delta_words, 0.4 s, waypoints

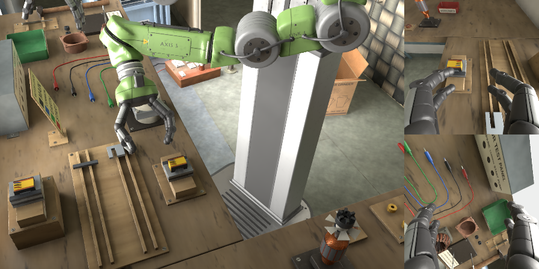R -416 521 1051, -20 98 -7, -98 -20 2, 126, tips 18 -74 147, 18 74 147, -18 74 147, -18 -74 147. L -113 609 633, 27 65 -71, -94 1 -35, 65, tips 18 41 146, 18 -40 146, -18 -40 146, -18 40 146. Base. Camera 695, 0 68 73, 100 0 0

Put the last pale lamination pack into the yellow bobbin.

R right 0 tipaway 0 L left 78 down 8 away 34 tipaway 1 tipleft 1 open 1t500500500i500500500m500500500r500500500
